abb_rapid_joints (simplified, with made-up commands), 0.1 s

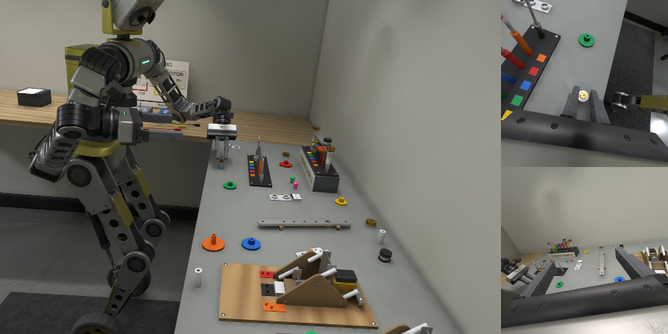R joints -21 25 72 122 -70 76 -43, 305 -447 283, 92 40 -7, 39 -92 -4, 110. L joints 24 26 -39 112 -123 76 -30, 394 15 51, 12 -63 -77, -98 -19 0, 20. Torso joints 411. Base. Camera 487 -1275 535, 1 93 -37, 99 3 10
T_ROB_R: MoveAbsJ [-21.3,24.8,72.1,121.5,-70.1,75.9,-43.2], v10, fine, tool0;
T_ROB_R: g_MoveTo 110.0;
T_ROB_L: MoveAbsJ [23.9,25.9,-39.2,111.8,-122.6,76.4,-29.6], v10, fine, tool0;
T_ROB_L: g_MoveTo 19.8;
Set_torso [411.5];
Set_base [0.0,0.0,0.0];

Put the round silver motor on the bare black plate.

T_ROB_L: MoveAbsJ [23.5,25.5,-39.7,110.7,-123.2,75.3,-30.3], v60, fine, tool0;
